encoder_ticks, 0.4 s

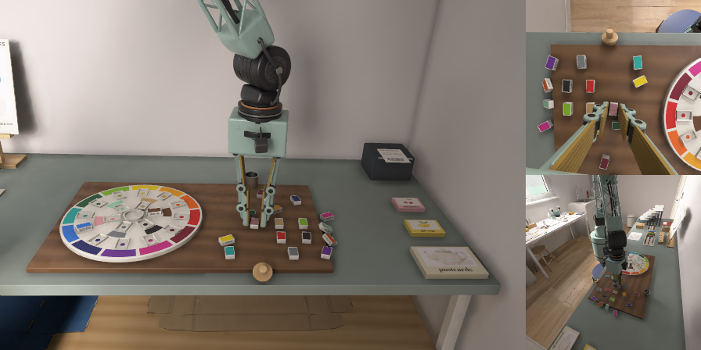R joints 15 38 107 0 35 -48, 745 -192 41, 0 0 -100, -54 84 0, 26. Torso joints 51. Base. Camera 68 -699 566, 72 53 -45, 61 -79 5
2219,2482,3269,2048,2441,1506,26,51,0,0,2048

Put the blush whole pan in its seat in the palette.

2219,2482,3269,2048,2441,1507,13,51,0,0,2048
